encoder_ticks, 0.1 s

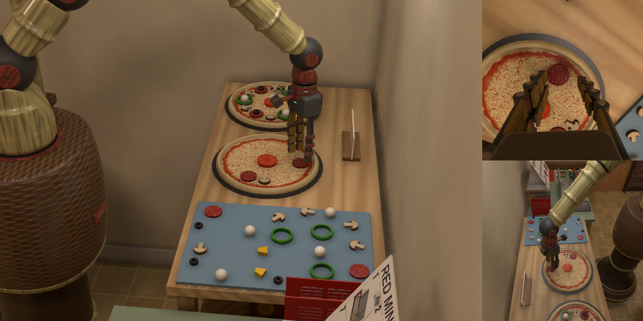R joints -29 42 27 68 0 43 -11, 644 334 66, 1 0 -100, 64 -77 1, 49. Torso joints 335. Base. Camera 828 -1168 1042, -19 81 -56, 97 22 0
1723,2521,2354,2817,2044,2538,1923,49,335,0,0,2048

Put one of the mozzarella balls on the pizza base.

1765,2510,2347,2819,2046,2558,1880,49,335,0,0,2048
